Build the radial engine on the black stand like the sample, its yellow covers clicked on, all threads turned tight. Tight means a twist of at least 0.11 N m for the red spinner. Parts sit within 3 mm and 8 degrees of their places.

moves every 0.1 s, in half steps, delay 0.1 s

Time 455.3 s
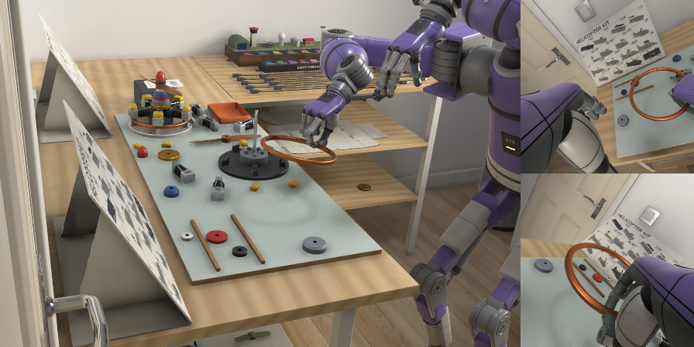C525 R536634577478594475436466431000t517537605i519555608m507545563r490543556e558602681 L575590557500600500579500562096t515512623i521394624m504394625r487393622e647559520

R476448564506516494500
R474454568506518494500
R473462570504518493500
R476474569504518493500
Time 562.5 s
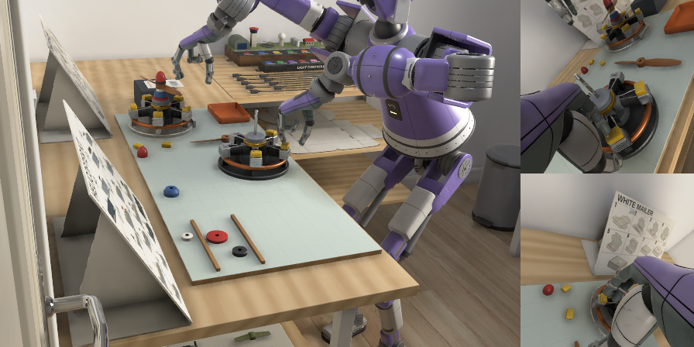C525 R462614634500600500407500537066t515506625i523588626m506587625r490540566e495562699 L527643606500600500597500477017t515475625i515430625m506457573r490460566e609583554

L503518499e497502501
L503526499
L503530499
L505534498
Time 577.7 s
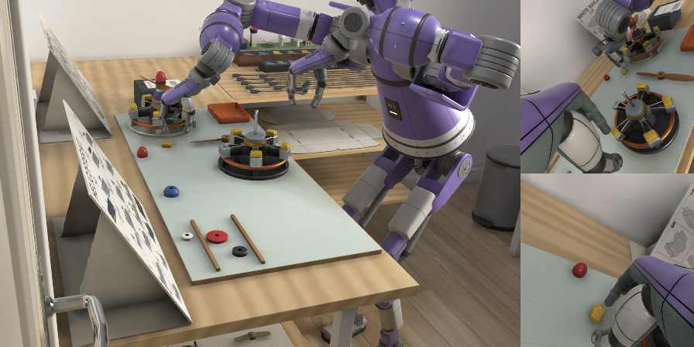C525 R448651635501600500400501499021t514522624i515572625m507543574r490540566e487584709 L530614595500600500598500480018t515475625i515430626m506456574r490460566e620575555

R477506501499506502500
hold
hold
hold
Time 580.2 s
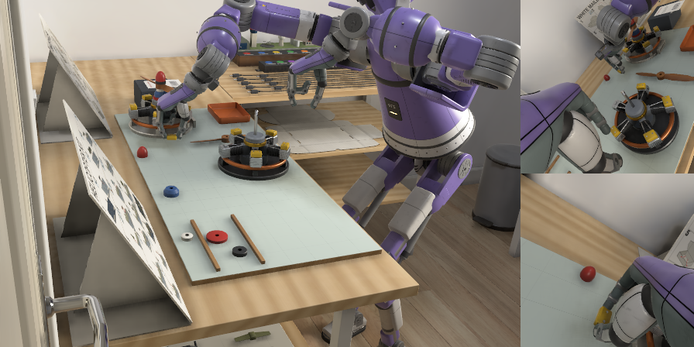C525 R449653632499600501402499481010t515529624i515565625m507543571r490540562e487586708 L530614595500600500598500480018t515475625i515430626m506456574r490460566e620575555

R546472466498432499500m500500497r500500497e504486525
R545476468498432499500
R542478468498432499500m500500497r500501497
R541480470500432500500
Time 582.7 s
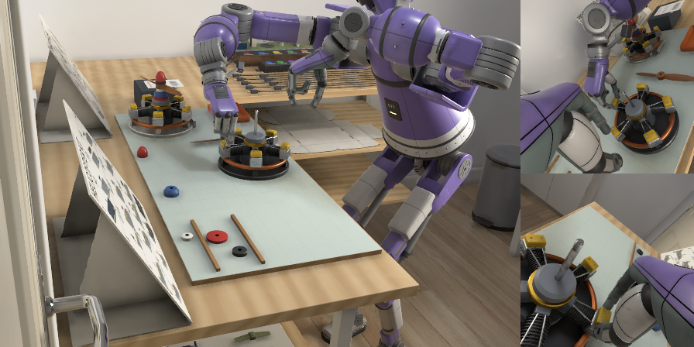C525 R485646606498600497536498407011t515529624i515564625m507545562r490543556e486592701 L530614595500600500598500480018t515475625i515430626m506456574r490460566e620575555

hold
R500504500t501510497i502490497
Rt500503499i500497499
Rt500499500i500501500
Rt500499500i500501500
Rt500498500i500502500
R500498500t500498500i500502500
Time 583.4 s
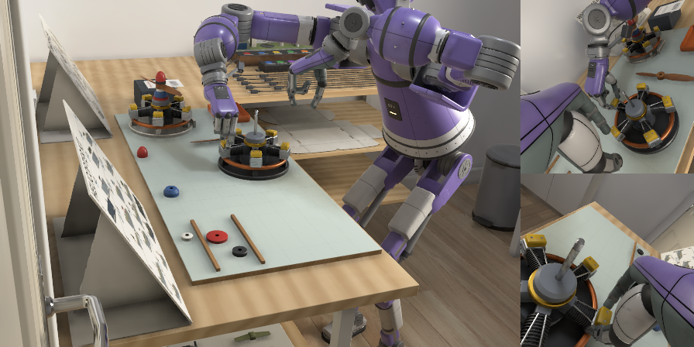C525 R485646606499600497536498407014t515527624i515566625m507545562r490543556e486592701 L530614595500600500598500480018t515475625i515430626m506456574r490460566e620575555

R499486502t500495500i500505500m500499502r500499502
R498474504m500499507r500499505
R491476516503500499500m500498507r500499505
R487488527505500498500m499499507r500499505
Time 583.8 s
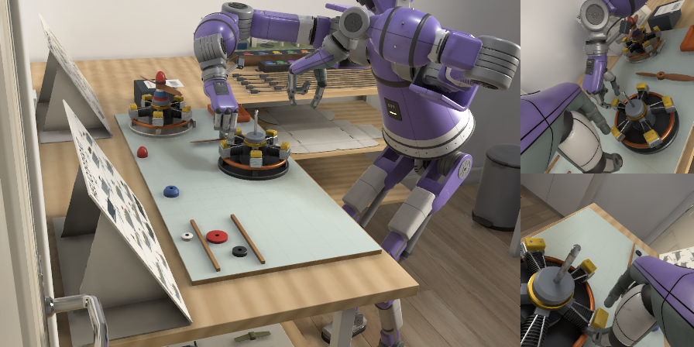C525 R485643607498600497536498407020t514523624i515571625m507544567r490542559e486591702 L530614595500600500598500480018t515475625i515430626m506456574r490460566e620575555

R487500527m499500505r500499505
R489506519503500499500m500501504r500499505
R494512511t501500500m500500502
R499516502m500500502
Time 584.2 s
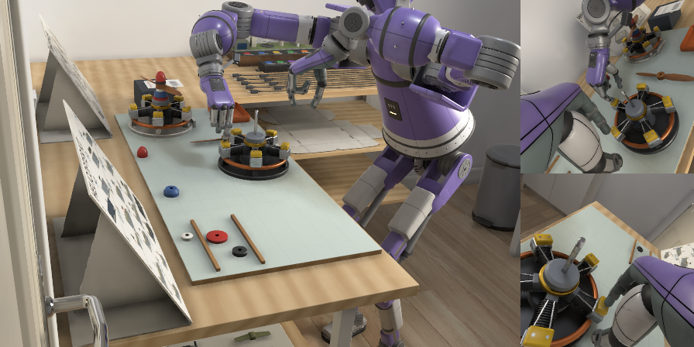C525 R482643612499600500536500407021t514522624i515572625m506544573r490541565e486591705 L530614595500600500598500480018t515475625i515430626m506456574r490460566e620575555

R500524500e500504500
R499532502e500506500
R500538504e499508497
R500542504
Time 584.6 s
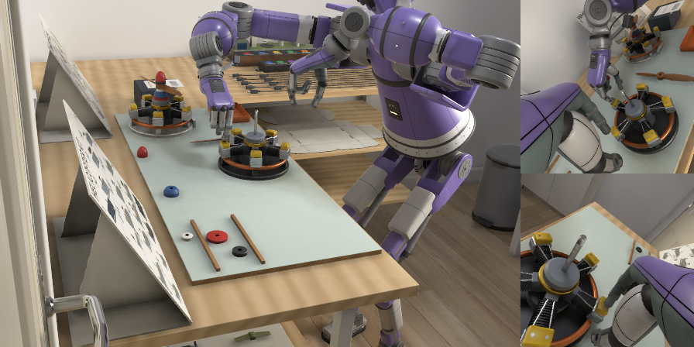C525 R482643611499600497536498407019t515522624i515569624m506543574r490541566e486592705 L531614595500600500598500480018t515475625i515430626m506456574r490460566e620575555

Ri500503502
R499536506
R498508508i500505503
R498474508
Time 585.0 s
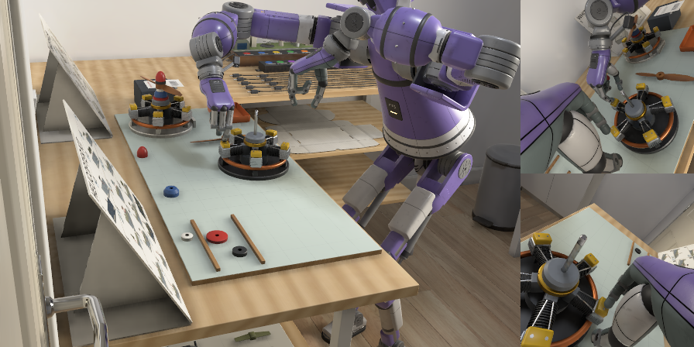C525 R482643611500600496536497407019t515522624i515569624m506543574r490541566e486592706 L531614595500600500598500480018t515475625i515430626m506456574r490460566e620575554

R498444504
R500428500i500499500
R502454501i500498499
R500484500
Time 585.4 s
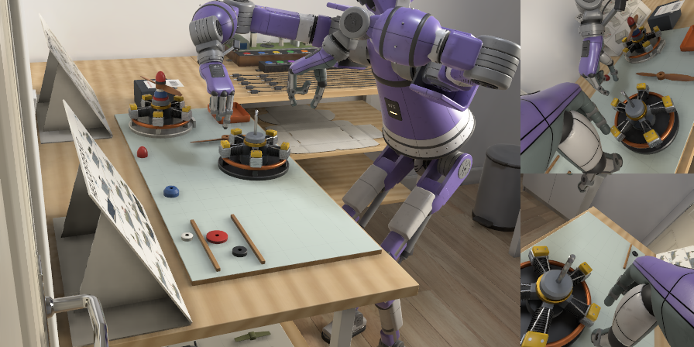C525 R482633612499600500536500407021t515522624i515573627m506543574r490541566e486588706 L531614595500600500598500480018t515475625i515430626m506456574r490460566e620575555

hold
hold
R501482498e503486499
R500462500e504478497
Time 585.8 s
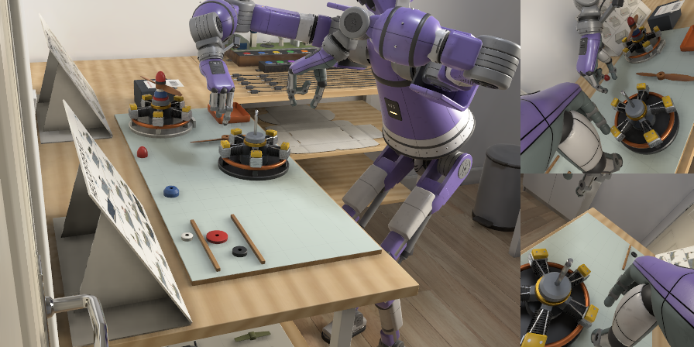C525 R482632612499600500536500407021t515522624i515572626m506543574r490541566e486587705 L530614595500600500598500480018t515475625i515430626m506456574r490460566e620575555

R500438500e506468494
R500424500
R500432500
R500454500
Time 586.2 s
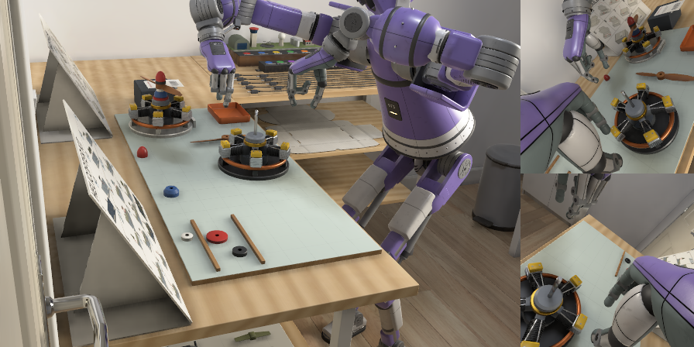C525 R482618612499600500536500407021t515522624i515572626m506543574r490541566e488581704 L530614595500600500598500480018t515475625i515430626m506456574r490460566e620575555

R500480500
hold
R500500500
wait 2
B500502500
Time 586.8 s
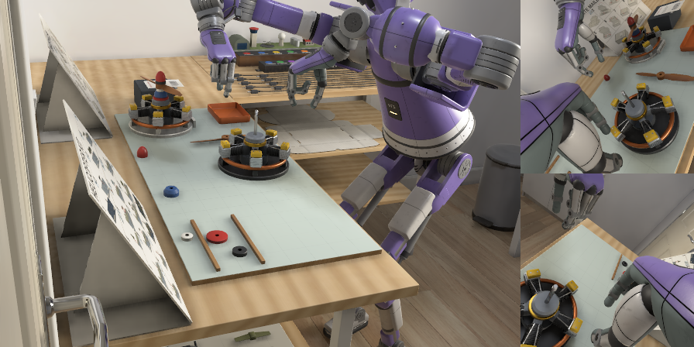C525 R482614612499600500536500407021t515522624i515572626m506543574r490541566e488579704 L530614595500600500598500480018t515475625i515430626m506456574r490460566e620575555

B501505500
B503508500
B504511500
B505515500
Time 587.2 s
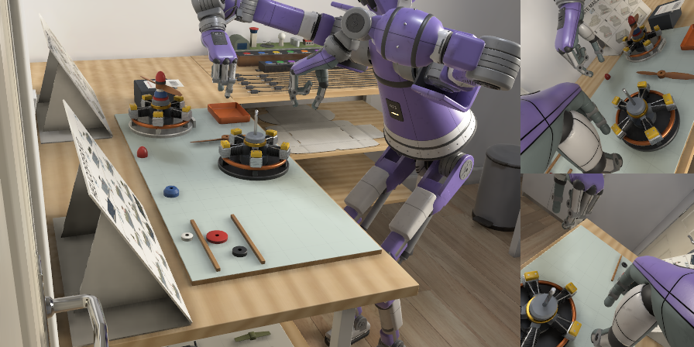C525 R483614610499600500536500407021t515522624i515572626m506543574r490541566e489579702 L531614593500600500598500480018t515475625i515430626m506456574r490460566e620575553

B505518500
B506521500
B507524500
B508526500
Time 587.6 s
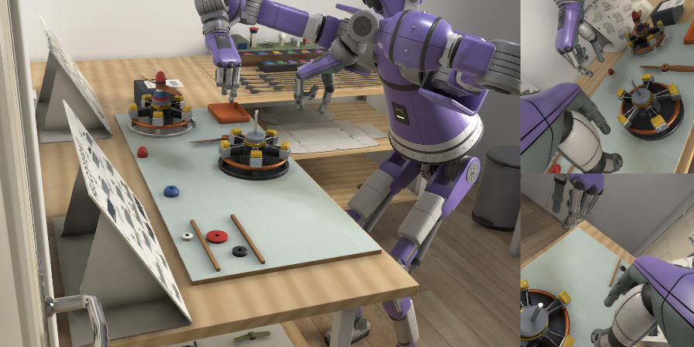C525 R486614602499600500536500407021t515522624i515572626m506543574r490541566e492579695 L534614585500600500598500480018t515475625i515430626m506456574r490460566e623575546

B509529500
B509531500
B510534500
B510535500
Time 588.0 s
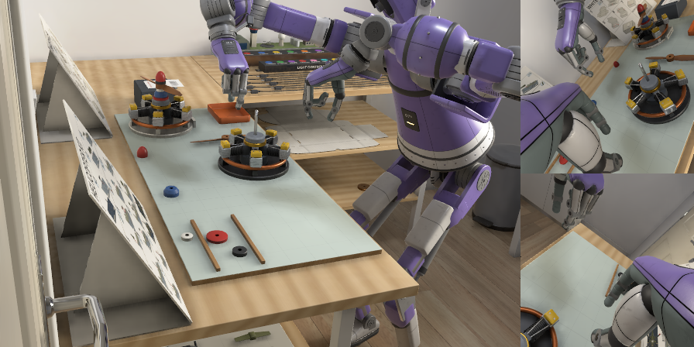C525 R491614590499600500536500407021t515522624i515572626m506543574r490541566e496579683 L539614573500600500598500480018t515475625i515430626m506456574r490460566e628575534

B511536500
B511537500
L499500502 B512539500
B512540500
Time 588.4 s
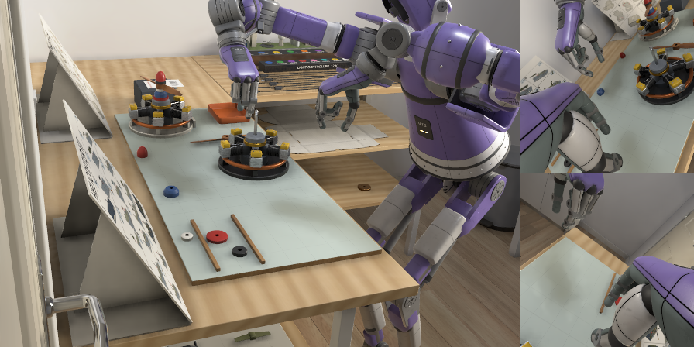C525 R496614575499600500536500407021t515522624i515572626m506543574r490541566e502579668 L545614558500600500598500480018t515475625i515430626m506456574r490460566e634575519

B512540500
B512540500
B512540500
B512540500
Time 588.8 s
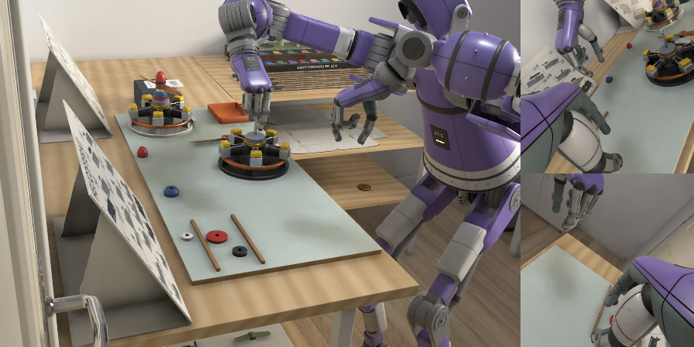C525 R503614558499600500536500407021t515522624i515572626m506543574r490541566e509579651 L552614541500600500598500480018t515475625i515430626m506456574r490460566e640575502

B512538500
B511537500
B511536500
B510536500
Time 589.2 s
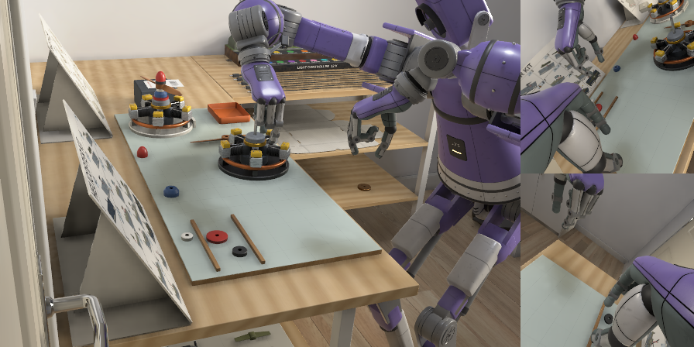C525 R509614542499600500536500407021t515522624i515572626m506543574r490541566e515579635 L558614525500600500598500480018t515475625i515430626m506456574r490460566e646575486

B510533500
B509531500
B509528500
B508527500
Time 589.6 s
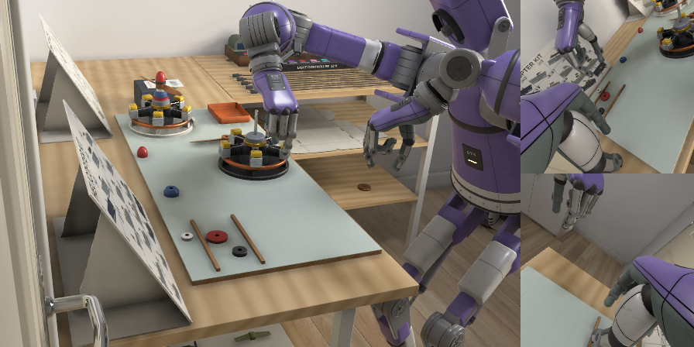C525 R515614528499600500536500407021t515522624i515572626m506543574r490541566e520579621 L563614511500600500598500480018t515475625i515430626m506456574r490460566e652575472

B507524500
B506521500
B505518500
B504514500
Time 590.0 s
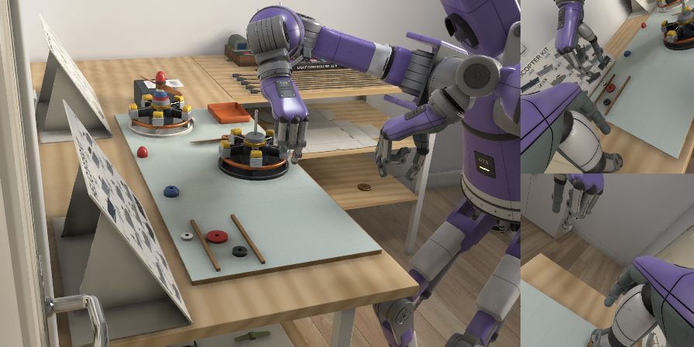C525 R519614519499600500536500407021t515522624i515572626m506543574r490541566e524579611 L567614502500600500598500480018t515475625i515430626m506456574r490460566e656575462

B504511500
B503508501
B501505500
hold
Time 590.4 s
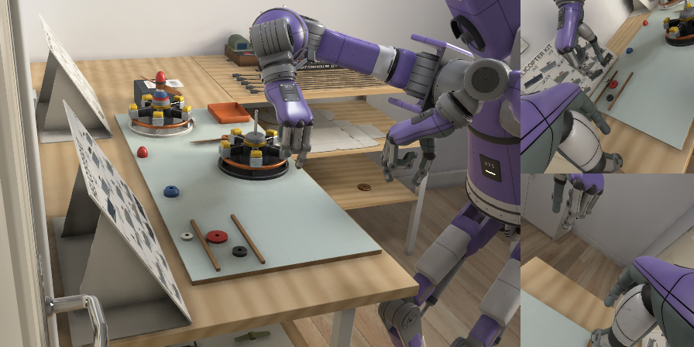C525 R520614514499600500536500407021t515522624i515572626m506543574r490541566e526579606 L569614497500600500598500480018t515475625i515430626m506456574r490460566e658575457

hold
hold
hold
hold
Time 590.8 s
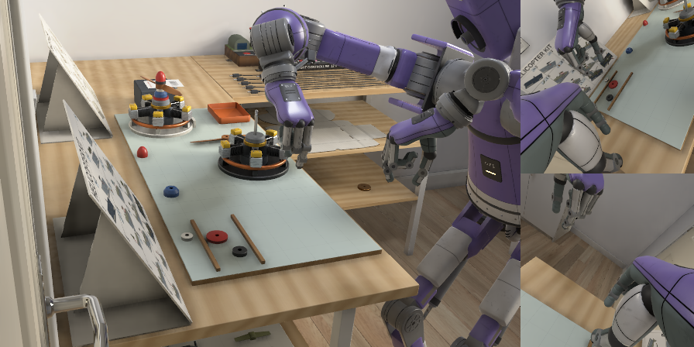C525 R520614515499600500536500407021t515522624i515572626m506543574r490541566e526579606 L569614498500600500598500480018t515475625i515430626m506456574r490460566e658575457

hold
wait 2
Rt499495501i499506501
Rt499484502i499518501
Rt500473500i500528499
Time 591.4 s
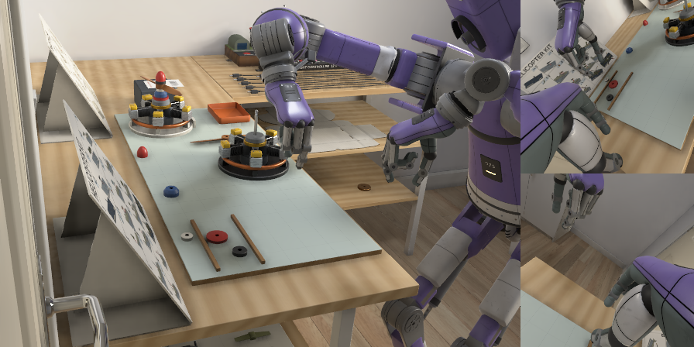C525 R520614514499600500536500407022t515521625i515573626m506543574r490541566e526579606 L569614497500600500598500480018t515475625i515430626m506456574r490460566e658575457

Rt501472498i501527497
Rt501480497
hold
Rt500497499
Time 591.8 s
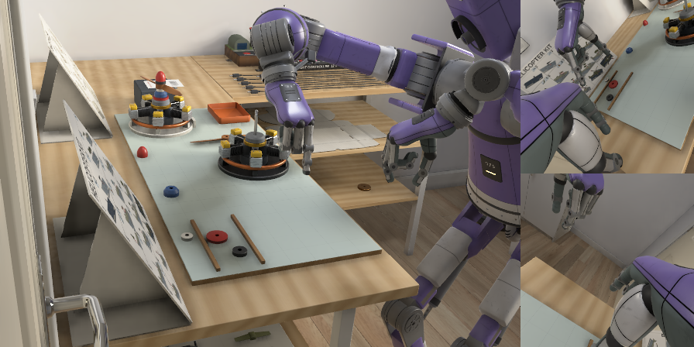C525 R520614514499600500536500407068t515491624i515604624m506543574r490541566e526579606 L569614497500600500598500480018t515475625i515430626m506456574r490460566e658575457

hold
R496504500t500504501i500497501
R485514503501502498500t500509501i500491501
R467530507502506496500t500514501i500489501
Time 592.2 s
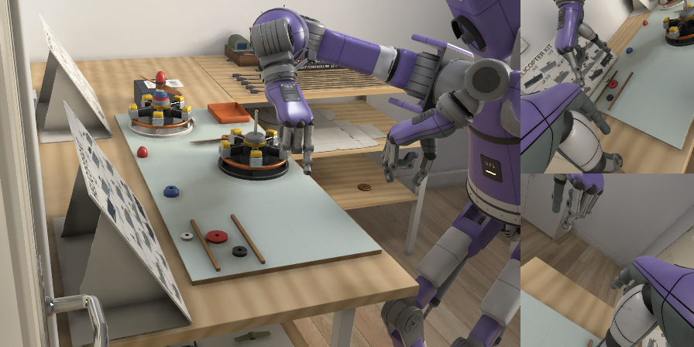C525 R520614514499600500536500407071t515489623i515605624m506543574r490541566e526579606 L569614497500600500598500480018t515475625i515430626m506456574r490460566e658575457

R447556510501512494500t499513498i499488500
R432582511503518490500t499511493i499488491
R427594513503524486500t500512486i500486485e493544496
R427598513503526486500t501510493i500493497e494546490
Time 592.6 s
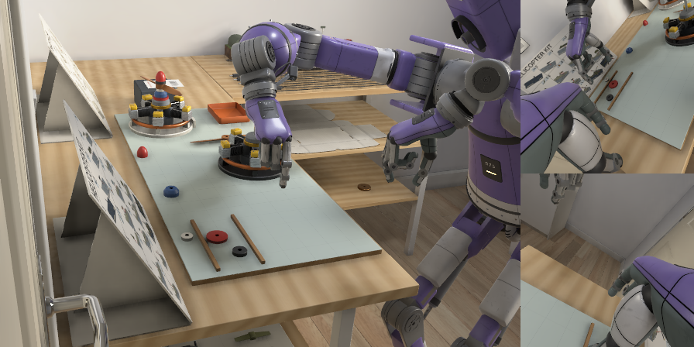C525 R510626516504600501529500404046t515505622i515589624m506543574r490541566e525586606 L569614497500600500598500480018t515475625i515430626m506456574r490460566e658575457

R426598514503526486500t500500498i500502500e497548485
R427598513502526488500t500501495i500499495e496552473
R429590514501522489500t500504495i501496496m500500499e500552466
R439574512500516491500t500501496i500501499m500501500e504546459
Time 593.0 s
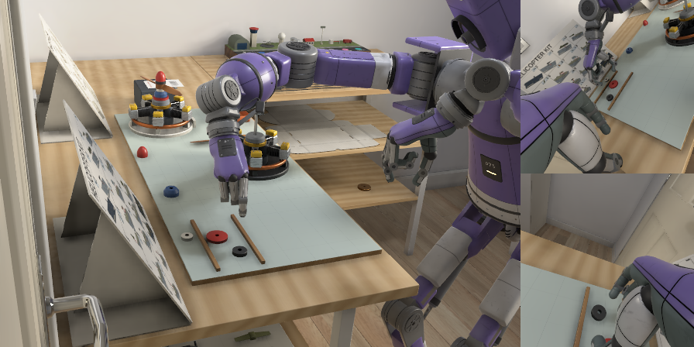C525 R495646519516599502510500400036t515512614i515582616m506543574r490541566e524596602 L569614497500600500598500480018t515475625i515430626m506456574r490460566e658575457

R454548509498512495500i500501500
R468528505t500502501i501497498m500500499r500500499
R486510501500502500500t500500498i500498495m500499500r500499500
Rt500502499i500498500
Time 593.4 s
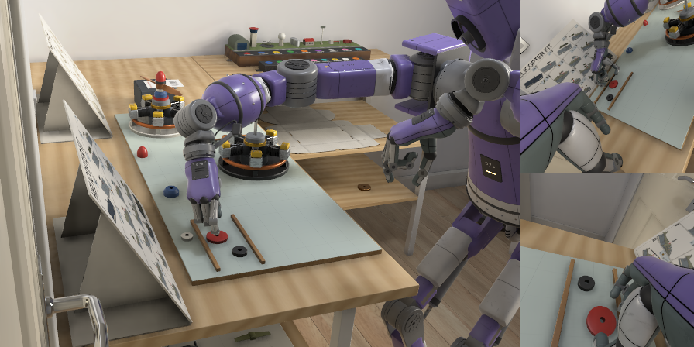C525 R485658521521598500501499400033t515514610i515580613m506544574r490541566e525604594 L569614497500600500598500480018t515475625i515430626m506456574r490460566e658575457

Rt500498500i500502500m500500501r500500501
Rt500499500i500501499
R499500502
hold
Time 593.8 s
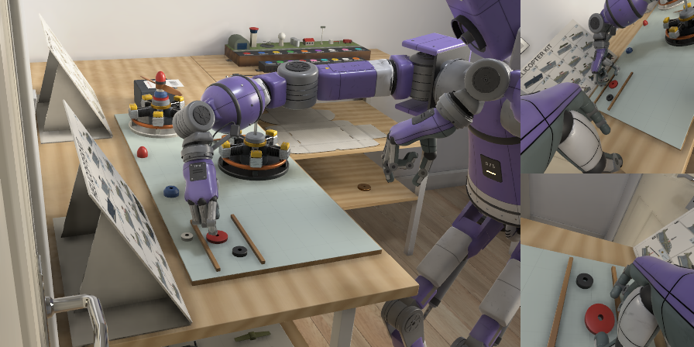C525 R484658521521598500501500400033t516514610i516580611m506543574r490540566e525604593 L569614497500600500598500480018t515475625i515430626m506456574r490460566e658575457

hold
R504508497
R508516493
R508524493502500501500
R505528496
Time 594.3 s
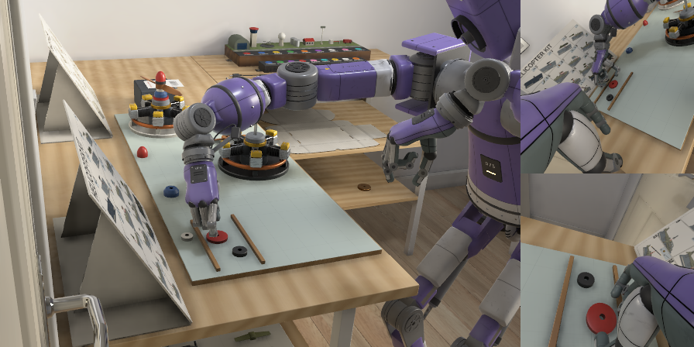C525 R485660521521598500501500400033t516514609i515580610m506544575r490540566e525605594 L569614497500600500598500480018t515475625i515430626m506456574r490460566e658575457

R501528498
R500520500
hold
R500506500
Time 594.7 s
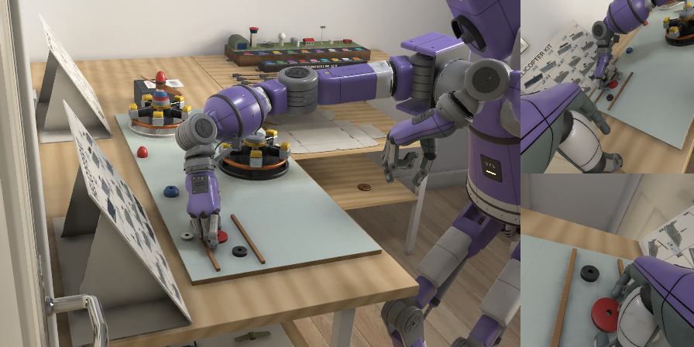C525 R485665520521598501501500400033t516514609i515580610m506544575r490540566e526607593 L569614497500600500598500480018t515475625i515430626m506456574r490460566e658575457

hold
hold
R504506497t500503498i501497498
Rt500505498i501495498
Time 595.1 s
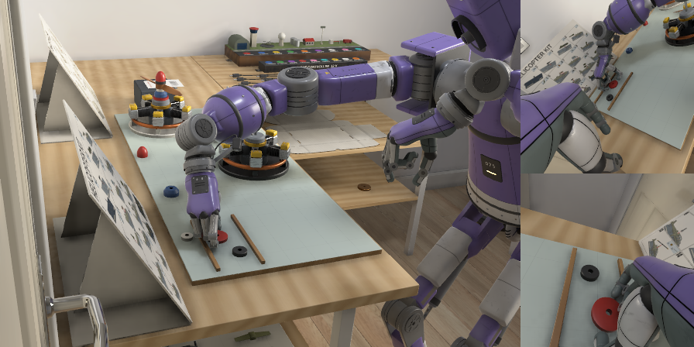C525 R485665521520598501501501400033t516514609i516580610m506544575r490540566e526607593 L569614498500600500598500480018t515475625i515430626m506456574r490460566e658575457

R502506496
Rt500504499i500496499
R501502498t500506500i500495500
Ri501495500
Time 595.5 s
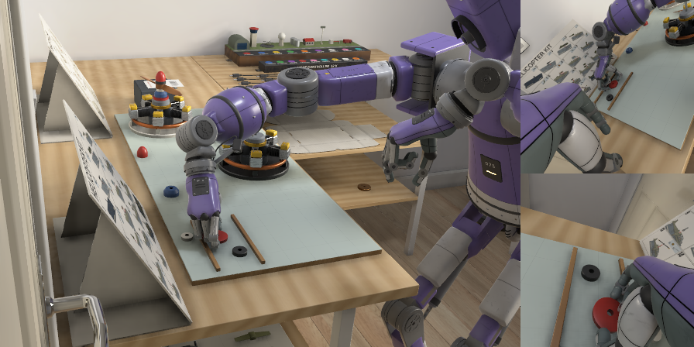C525 R486666520520598501501501400026t516518606i516574607m506544575r490540566e526608592 L569614497500600500598500480018t515475625i515430626m506456574r490460566e658575457

Rt500502500i500498500r500500499
R500498500t501505499i501495498m500500497r500500497
R502486501t501509497i501491496
R501470507t501510497m500500497r500500497
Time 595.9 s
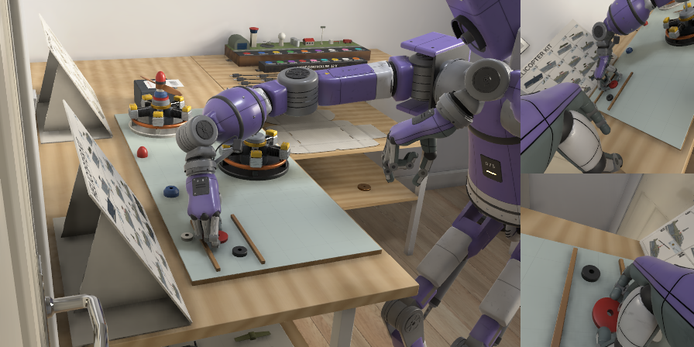C525 R486665520521598501501501400024t516519607i517573608m506544573r490540565e526608593 L569614497500600500598500480018t515475625i515430626m506456574r490460566e658575457

R506456535500502500500t501511497i502490497m500500497r500500497
R511448568500506500500t500509498i501492498m500500497r500500497e488460601
R516440595498510499500t500508498i501493498m500500497r500500497e496456632
R520436609498512499500t501509498i501492498m500500497r500500497e508460636
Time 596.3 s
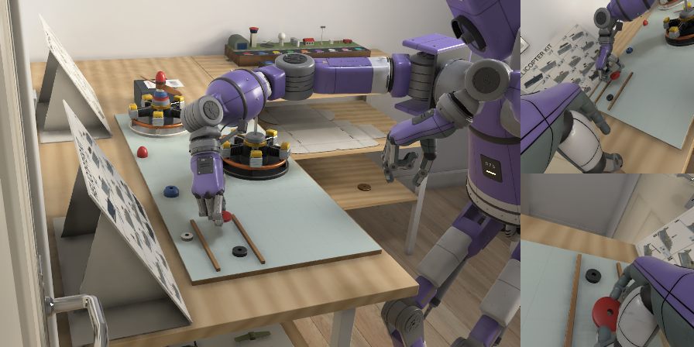C525 R487656529520598500498501400023t516520607i517573607m506544569r490540561e524602604 L569614497500600500598500480018t515475625i515430626m506456574r490460566e658575457

R523436613501514498500t501510497i501491497m500500497
R522436614501514498500t501511497i501490497m500500497r500501497
R521438616501516498500m500500497
R520440613501516498500
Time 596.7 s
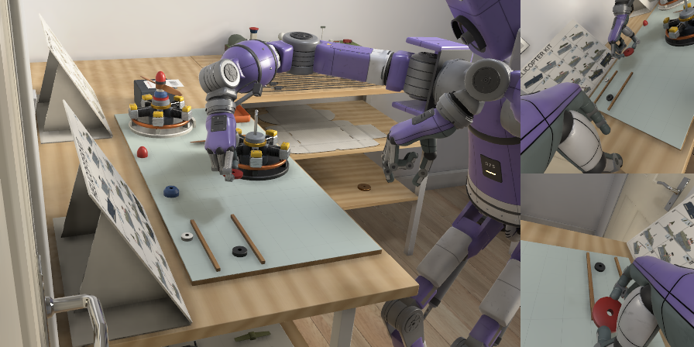C525 R492642553520598498487500401023t516520607i517573607m506544566r490541558e528595633 L569614497500600500598500480018t515475625i515430626m506456574r490460566e658575457

R520440613501516498500m500501498r500501499
R520442613501516498500
R521444616501516498500
R521448621501516498500
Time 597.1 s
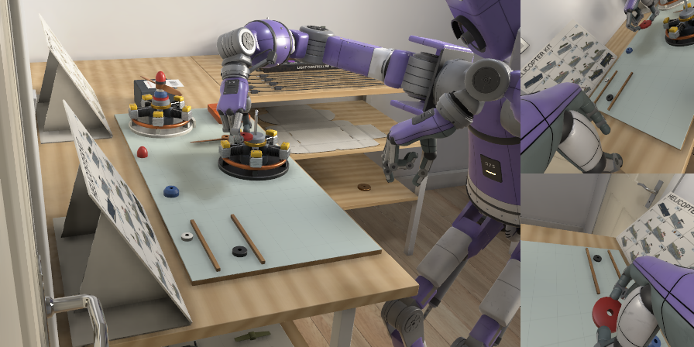C525 R497630577520598495475500403024t516520607i517572607m506545563r490542556e539595654 L569614497500600500598500480018t515475625i515430626m506456574r490460566e658575457

R522454623500514500500
R521464621501512498500
R518486610501510498500
R515506593501508498500e549526536 Le500500500
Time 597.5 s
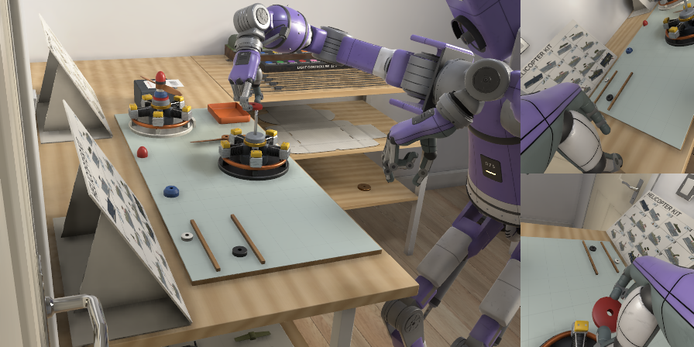C525 R502622602519598493465500406024t516520607i517572607m506545563r490542556e553598668 L569614498500600500598500480018t515475625i515430626m506456574r490460566e658575457

R510522560t501509497i501492498r500501499
R504528527t501506498i501495499m500500499
R501520507t500505498i500496500
hold
